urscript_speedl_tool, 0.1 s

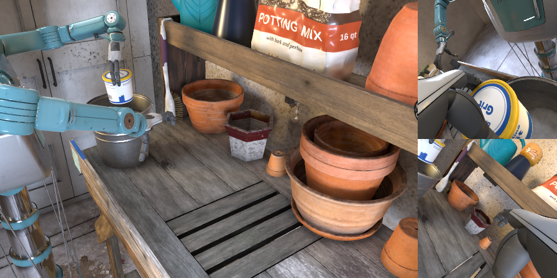R -160 573 1000, 17 94 29, 47 -34 81, 96, tips 15 -33 110, 21 126 110, 4 126 112. L -374 533 1454, 0 100 4, -15 -4 99, 96, tips 15 16 121, 21 -113 119, 4 -108 125. Camera 915, 0 49 87, 100 1 0

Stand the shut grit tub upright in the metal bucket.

speedl(in_tool([0.000, 0.000, 0.000, 0.00, 0.00, 0.00]), a=5) # right
rq_move(0) # right
set_thumb([0.000, 0.000, 0.000]) # right
set_index([0.000, 0.000, 0.000]) # right
set_middle([0.000, 0.000, 0.000]) # right
speedl(in_tool([-0.009, -0.007, 0.193, 0.00, 0.00, 0.00]), a=5) # left
rq_move(0) # left
set_thumb([0.000, 0.000, 0.000]) # left
set_index([0.000, 0.000, 0.000]) # left
set_middle([0.000, 0.000, 0.000]) # left
